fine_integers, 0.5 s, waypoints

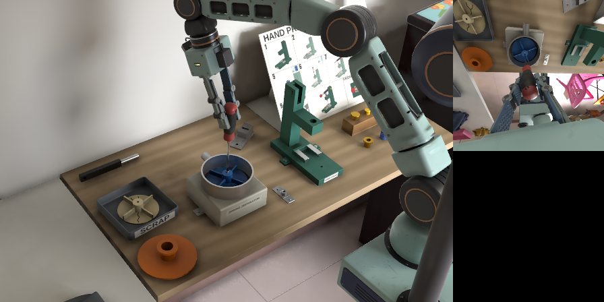R 512 144 1046, -34 -12 -93, 32 -95 1, 32. Base. Camera -466 935 1949, 61 -49 -63, -61 -79 3
51232,14354,104649,29893,4832,-5513,3207,0,0,0

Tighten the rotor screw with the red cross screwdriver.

51224,14022,104447,31123,-4406,-5704,0,-4,-17,-4
